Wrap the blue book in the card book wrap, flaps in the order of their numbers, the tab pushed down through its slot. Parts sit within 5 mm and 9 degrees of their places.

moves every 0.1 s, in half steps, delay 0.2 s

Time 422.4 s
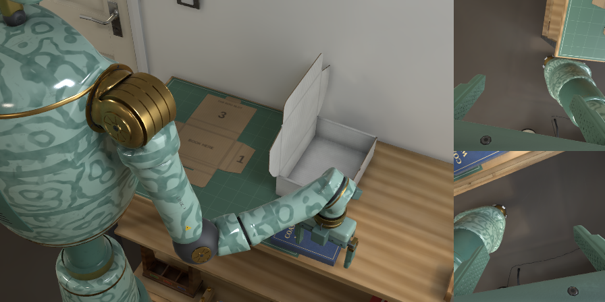C546 R548790447501600500583499444110e479745425 L354767593499600499583500444110e298690552

hold
B500501495
B501504483
B501509467
L499500502 B502513453
B503515441
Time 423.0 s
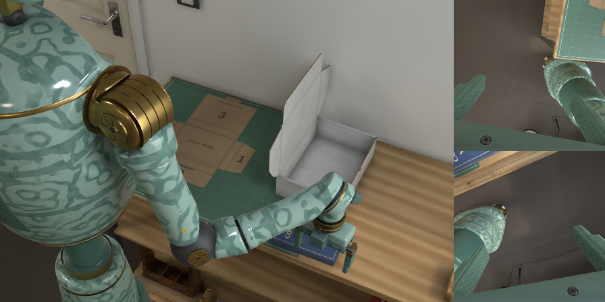C546 R546790443501600500581500442110e477745424 L357766595499600500581500442110e300690555

B503517434
B503518432
B503517434
B503515440
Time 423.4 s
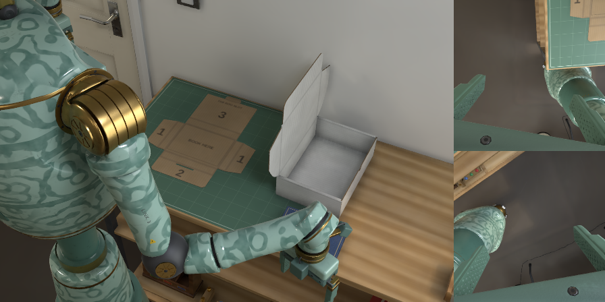C546 R535790423501600500569499428110e465745417 L376767607499600500569500428110e311690576

B502513451
B502509465
B501505481
hold
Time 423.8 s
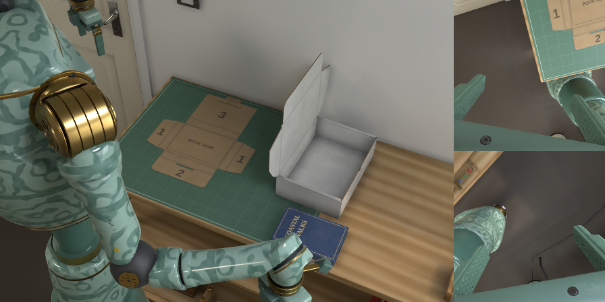C546 R521790407501600500556499417110e450745412 L396767614499600500556500417110e328690596

hold
hold
hold
hold
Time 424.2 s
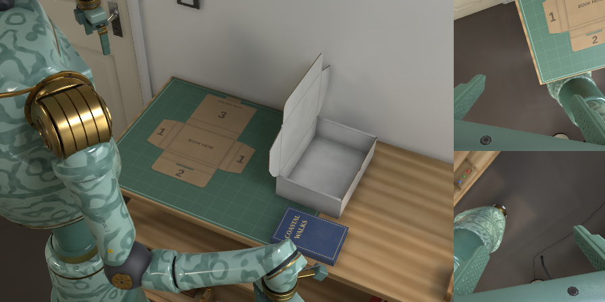C546 R519790405501600500554500416110e447745411 L398766615499600500554500416110e331690599

R511482520502496501500 L525488478501496498500
R521466538504492500500 L551476450500492496500
R529458548504490500500 L565472437500492496500
R532454551504490500500 L572470431500490496500
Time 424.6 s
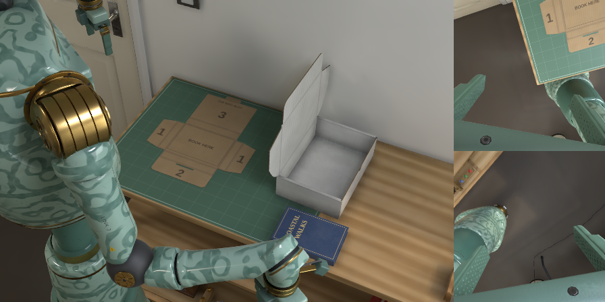C546 R521788408501600501556500417110e448745412 L402765611500600500556500417110e332691599

R533450554504490500500 L575468430501490494500
R532450556506488501500 L572468431501490494500
R530450557506488501500 L571468429500490496500
R533450554505488498500e544486535 L573468429500490496500e579540500
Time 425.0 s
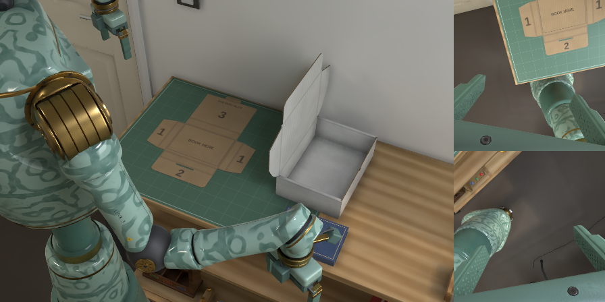C546 R528777419501600504562503422110e457745421 L417758597504600501562498422110e341701599

R534452552505490498500e541478452 L571468433501490494500e581534499
R528456550506490501500e543470414 L569468434501490494500e581522499
R522458549505490502500e548462427 L568468430501490494500e589512498
R525454553507490503500e554456447 L570468430501490494500e595506494
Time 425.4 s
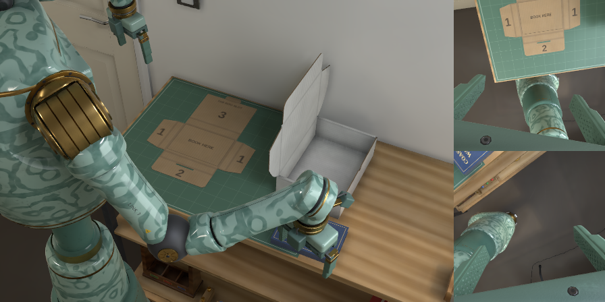C546 R535767431501600508569505428110e466741423 L433751582508600502568496426110e358709600

R528452556508488501500e558450462 L572468431500490496500e601500490
R530450557506488501500e557448475 L574466432500490496500e602494486
R530450555506490501500e557448486 L572466431501490494500e598488482
R530450555509490500500e555448494 L571466429499490493500e596482477
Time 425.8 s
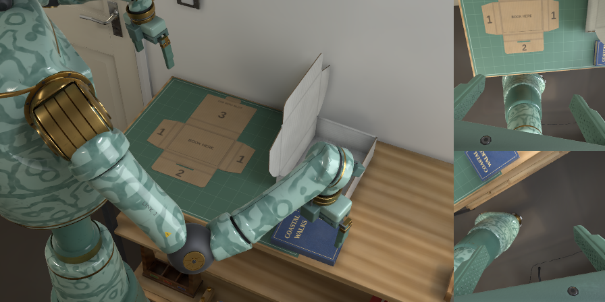C546 R541757443499599512575508434110e478732411 L448744567512599504573494432110e379711598

R528450554509488500500e551448503 L570466430499488493500e594478470
R528450554507488499500e550446511 L570466430501490494500e593476463
R530450555506490501500e547446517 L572466431501490494500e589474456
R531450558506490501500e543450530 L573466429501490494500e587458457
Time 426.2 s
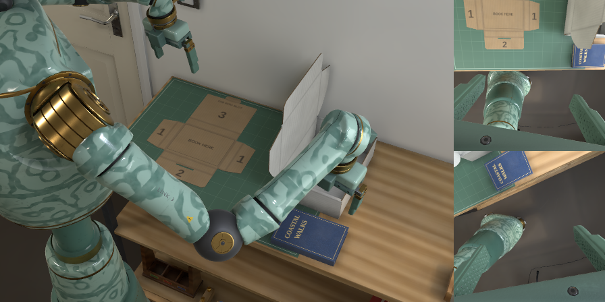C546 R548746455498599516580511441110e490720410 L464737552516599506578491438110e400707593

R532450556507488499500 L573466429501490494500e579454456
R530450555507488499500 L572466431500490491500
R528448556507490499500e532454547 L572466431500490491500
R528448554507490499500e529450548 L572466431499490493500
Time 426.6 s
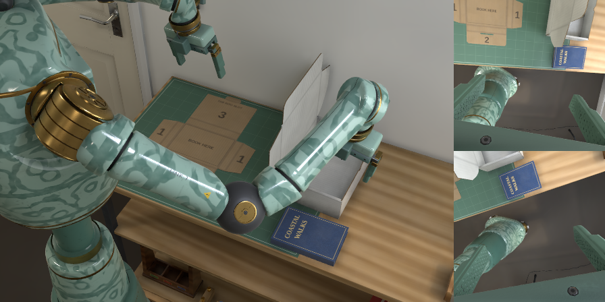C546 R555735467496598520585514448110e500710417 L480730537519598508582489444110e420698583

R530450555507490499500 L570466430501490494500
R528450554505488498500 L570468430501490494500
R524460544503490499500 L559474445499492493500e538482429
R516470533503494499500 L542480460498494495500e524490445
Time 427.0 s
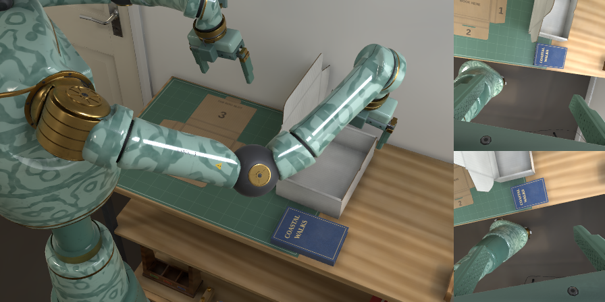C546 R561724479494597524588516456110e506699429 L496723521522597511586486451110e434690568

R507482518 L520488478
hold
hold
hold
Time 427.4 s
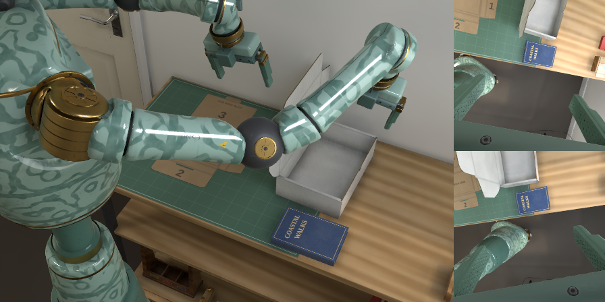C546 R565719485493597525590517460110e508692439 L504719514524596511587484454110e440686555

L500500500
R500502500 L500502500
R498508499e502506496 L500508500501500498500e500500504
R497514501e501512492 L500514500e500498509
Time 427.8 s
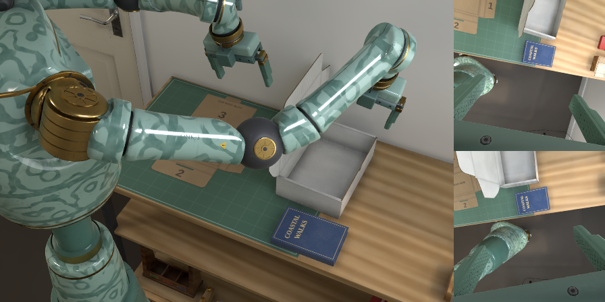C546 R565719485494597525590517460110e508692438 L504719514524596511587483454110e440687556

R498520499e503518493 L499520502e500502509
R500526500e502524495 L499524502e501510507
R500532500e502530495 L498532499e501518507
R498536499e502536495 L498538499e502524505
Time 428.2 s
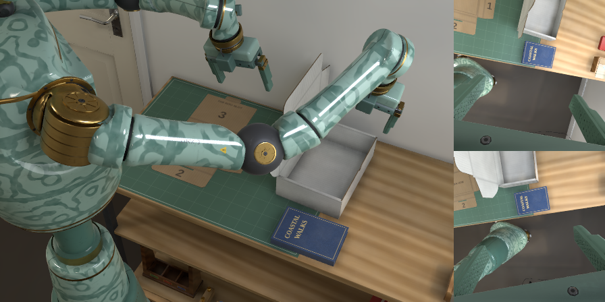C546 R564723485494597525590516460110e509694437 L504723514525596512587483454110e440687557

R498542499e501540494 L498544499e500528504
R498550499e501542494 L498548499e500530504
R500550500e501542494 L500548500e500532504
R500546500e502542496 L500546500e500534504
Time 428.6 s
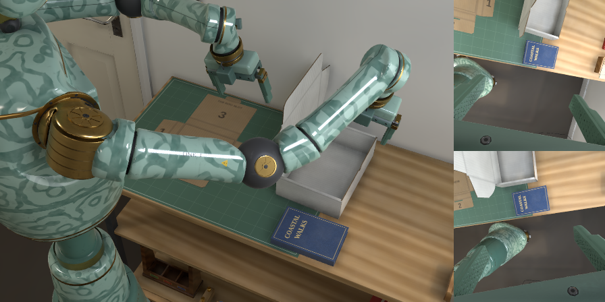C546 R564732485494597525590517460110e509702436 L504732514525596512587483454110e440692558

R500542500e502542496 L499542502e500534504
R498540499e502542496 L498540499e501534503
R498540499e502540496 L498540499e501534503
R497540501e502538496 L498540499e501532503
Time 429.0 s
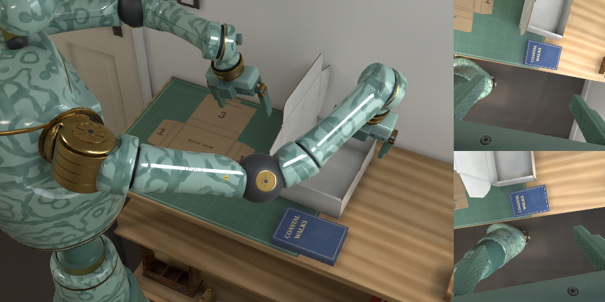C546 R565743485494597525590516460110e509711435 L504743514525596511587483454110e441699559

R497538501e502538496 L500538500e501532503
R498536499e502538496 L500536500e501530503
R500536500e503536497 L498536499e501530503
R500536500e503538497 L498538499e503532503
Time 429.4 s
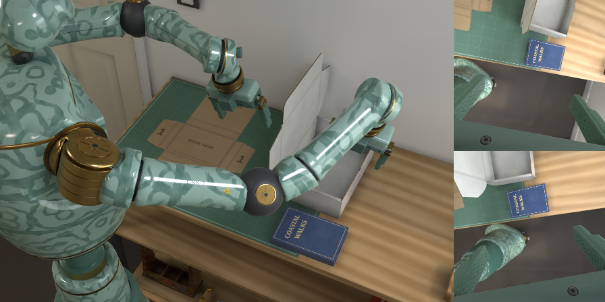C546 R564752485494597525590517460110e510720434 L504751514525596511587483454110e441707560

R498540499e503542497 L498540499e503536503
R498540499e502542496 L499538502e503534503
R498540499e502540496 L499540502e503534503
R500536500e503536497 L498536499e503530503
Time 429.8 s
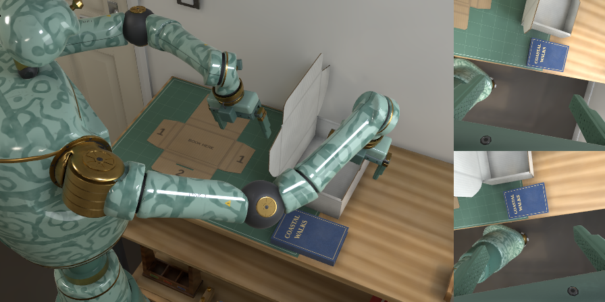C546 R564760485494597525590516460110e510729434 L504760514525596511587483454110e441714560

R500540500e504538495 L498538499e503532503
R498540499e504540495 L498540499e503534503
R498536499e504538495 L500536500e503532503
R500534500e504536495 L500534500e503532503
